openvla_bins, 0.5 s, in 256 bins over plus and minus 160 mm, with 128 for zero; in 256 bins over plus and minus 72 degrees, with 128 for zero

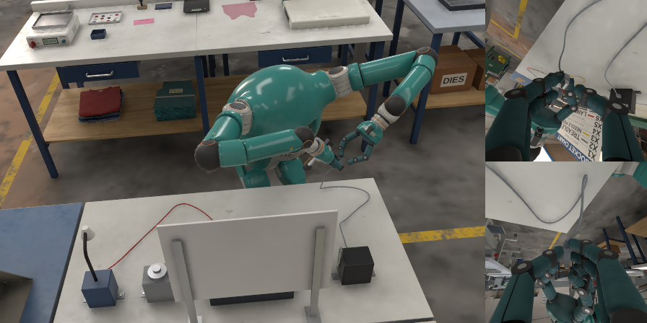R 333 10 1618, 61 36 70, -48 -54 69, 4, tips 0 -11 145, 12 10 146, -12 11 147. L 363 -15 1612, -65 73 20, 66 67 -34, 23, tips 0 21 146, 12 -20 147, -12 -20 147. Base. Camera 1207, -5 -77 -64

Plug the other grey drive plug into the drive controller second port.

128 128 128 128 128 128 0 128 128 128 128 128 128 128 128 128 126 130 128 128 128 128 28 128 124 128 128 132 128 128 132 128 128 128 128
